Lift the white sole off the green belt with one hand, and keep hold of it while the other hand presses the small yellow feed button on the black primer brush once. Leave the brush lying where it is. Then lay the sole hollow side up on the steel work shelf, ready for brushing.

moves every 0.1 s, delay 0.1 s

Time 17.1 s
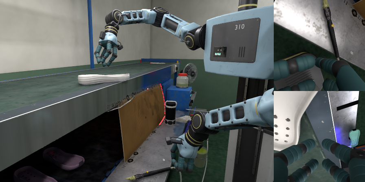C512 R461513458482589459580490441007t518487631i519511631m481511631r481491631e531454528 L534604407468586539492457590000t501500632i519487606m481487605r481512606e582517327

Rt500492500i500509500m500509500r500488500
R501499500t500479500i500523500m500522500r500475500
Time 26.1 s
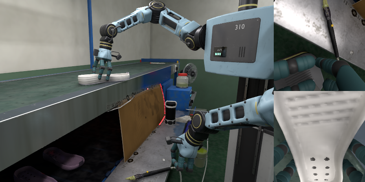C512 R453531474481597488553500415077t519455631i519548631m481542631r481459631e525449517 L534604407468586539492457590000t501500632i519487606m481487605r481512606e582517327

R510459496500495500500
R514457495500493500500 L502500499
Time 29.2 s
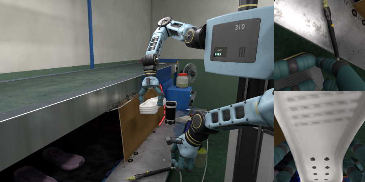C512 R516568473501595469595489469077t519455631i519548631m481542631r481459631e543467542 L534604407468586539492457590000t501500632i519487606m481487605r481512606e582517327

R514565517502501504500
R514564518502501503500
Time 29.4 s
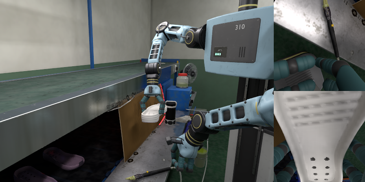C512 R518579475498595470595492469077t519455631i519548631m481542631r481459631e541474543 L534604407468586539492457590000t501500632i519487606m481487605r481512606e582517327

R514564519503500504500
R514564519
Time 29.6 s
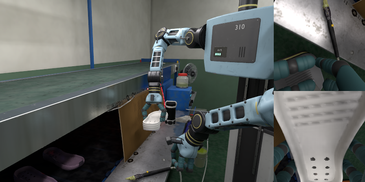C512 R521590478497595470595494469077t519455631i519548631m481542631r481459631e540482544 L534604407468586539492457590000t501500632i519487606m481487605r481512606e582517327

R512565516502500503500
R510565513502500503500
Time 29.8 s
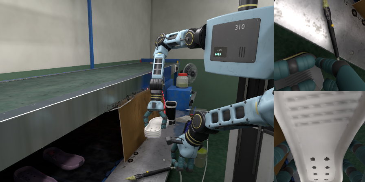C512 R523601482495596471595496469077t519455631i519548631m481542631r481459631e541490544 L534604407468586539492457590000t501500632i519487606m481487605r481512606e582517327

R507559508
R504551504
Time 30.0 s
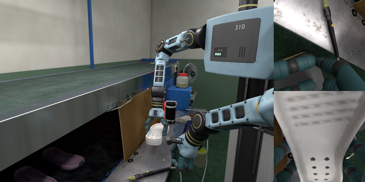C512 R524613484494596472595497469077t519455631i519548631m481542631r481459631e543499544 L534604407468586539492457590000t501500632i519487606m481487605r481512606e582517327

R502537501
R501525500
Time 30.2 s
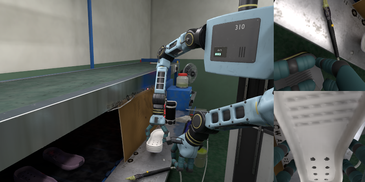C512 R525622485493596472595498469077t519455631i519548631m481542631r481459631e545507542 L534604407468586539492457590000t501500632i519487606m481487605r481512606e582517327

R501516500
R501512500
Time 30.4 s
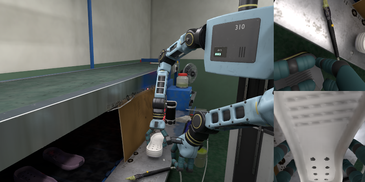C512 R525627485493596472595498469077t519455631i519548631m481542631r481459631e546512541 L534604407468586539492457590000t501500632i519487606m481487605r481512606e582517327

hold
R500503500
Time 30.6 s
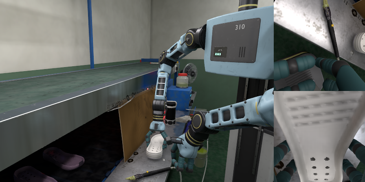C512 R525630485493596473595498469077t519455631i519548631m481542631r481459631e546514540 L534604406468586539492457590000t501500632i519487606m481487605r481512606e582517327

hold
hold
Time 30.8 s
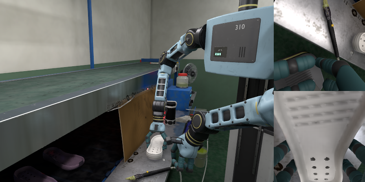C512 R525631485493596473595499469077t519455631i519549631m481542631r481459631e547515540 L534604407468586539492457590000t501500632i519487606m481487605r481512606e582517327

hold
Rt500524497i500461494m500463492r500535492
Rt500508500i500487500m500487499r500512499
Rt500499500i500501500m500501500r500499500
Rt500497500i500503500m500503500r500497500
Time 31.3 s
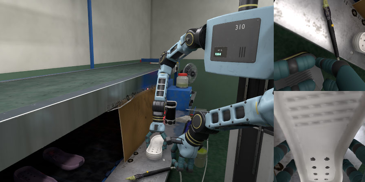C512 R525631485492596473595499469078t519454631i519549631m481542631r481458631e547515540 L534604407468586539492457590000t501500632i519487606m481487605r481512606e582517327

Rt500495500i500505500m500504500r500495500
Rt500484500i500516500m500519500r500480500
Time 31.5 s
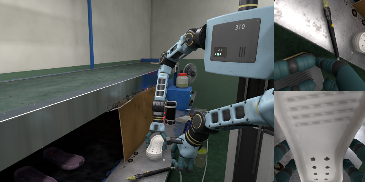C512 R525631485492596473595499469082t519453630i519551631m481545631r481457631e547515540 L534604407468586539492457590000t501500632i519487606m481487605r481512606e582517327

Rt500482500m500523499r500477499
Rt500487500i500510499m500517499r500483499
